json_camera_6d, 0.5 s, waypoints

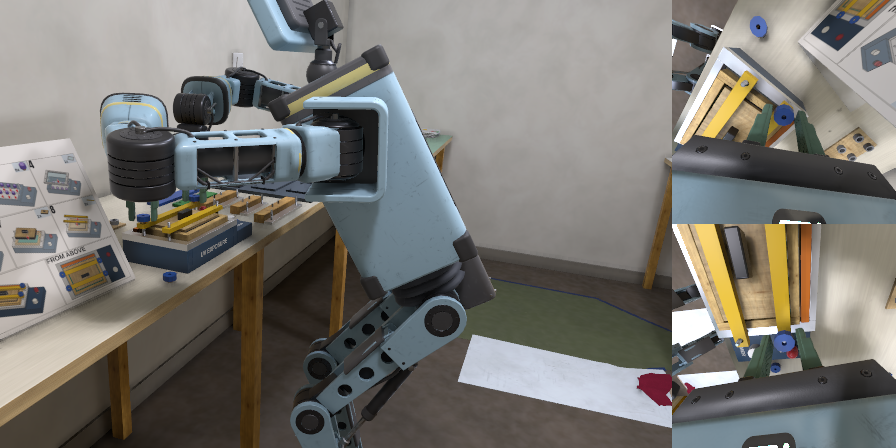R -340 -65 1316, -6 95 30, -98 -11 15, 33. L -402 -20 1140, -7 95 29, -98 -2 -17, 33. Base. Camera 1250, 6 -95 -29
{"right": {"position": [-0.340, -0.065, 1.316], "rotation": [-0.178, 0.290, -0.940, -0.982, -0.108, 0.152], "gripper": 0.033}, "left": {"position": [-0.402, -0.020, 1.140], "rotation": [0.159, 0.302, -0.940, -0.985, -0.017, -0.172], "gripper": 0.033}, "base": [0.000, 0.000, 0.000]}

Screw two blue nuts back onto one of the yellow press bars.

{"right": {"position": [-0.340, -0.065, 1.316], "rotation": [0.810, 0.223, -0.542, -0.584, 0.216, -0.783], "gripper": 0.033}, "left": {"position": [-0.402, -0.019, 1.141], "rotation": [0.958, 0.144, -0.249, -0.280, 0.266, -0.922], "gripper": 0.033}, "base": [0.000, 0.000, 0.000]}
